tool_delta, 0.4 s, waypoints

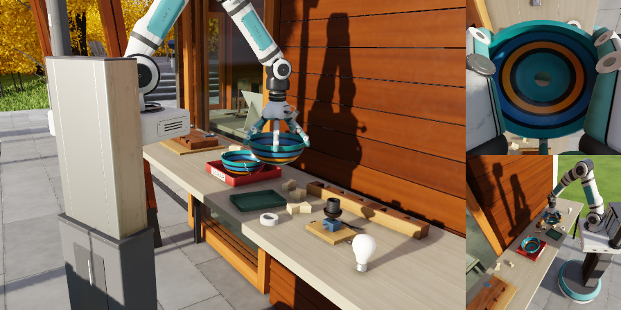R 151 320 1244, 0 100 1, -91 0 41, 158, tips 0 -109 134, 104 -34 134, 63 86 135, -63 87 135, -104 -34 134. Base. Camera 547, 0 28 96, 100 -1 0

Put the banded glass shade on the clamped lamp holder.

R558403498501501525500t500511505i485504508m492490507r508489507l515504509 B500500500
